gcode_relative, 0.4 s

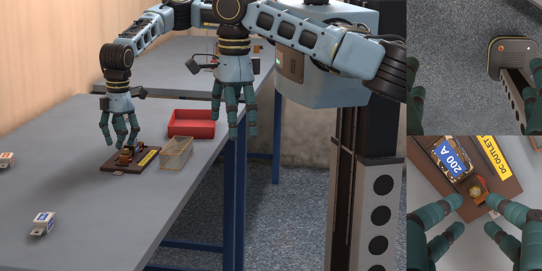R 522 -141 925, 0 0 -100, -48 88 0, 23, tips 18 -19 131, 19 20 131, -19 19 131, -19 -19 131. L 362 360 1106, 0 0 -100, 0 -100 0, 112, tips 19 66 131, 19 -66 131, -19 -66 131, -19 66 131. Base. Camera 710 1544 1466, -23 -93 -30, -97 24 0

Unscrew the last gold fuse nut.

T1 G91 G1 X-0.4 Y-0.1 Z0.1 A-0.1 B0.3 C0.2 S23.2
